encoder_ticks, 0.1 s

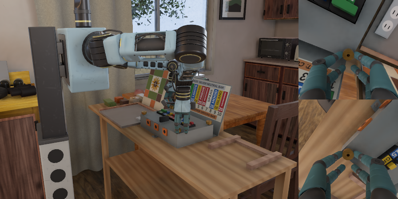R joints 100 46 -125 115 -96 62 -163, 402 -180 80, 0 0 -100, 62 79 0, 22, tips 18 -19 132, 19 19 132, -19 15 131, -19 -15 131. L joints 65 28 -74 74 -112 87 163, 545 152 79, 0 0 -100, -50 86 0, 21, tips 18 18 132, 19 -18 132, -19 -14 131, -19 14 131. Torso joints 745. Base. Camera -147 -1078 497, 39 88 -26, 91 -41 -2
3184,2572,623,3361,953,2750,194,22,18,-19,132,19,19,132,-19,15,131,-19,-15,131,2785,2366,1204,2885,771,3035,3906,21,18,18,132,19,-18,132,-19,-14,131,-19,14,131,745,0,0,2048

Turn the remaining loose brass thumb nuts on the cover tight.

3184,2571,622,3361,952,2750,196,4,18,8,117,19,-20,107,-19,-18,108,-19,18,109,2785,2366,1204,2886,771,3035,3907,3,18,-8,117,19,20,107,-19,19,108,-19,-18,109,745,0,0,2048
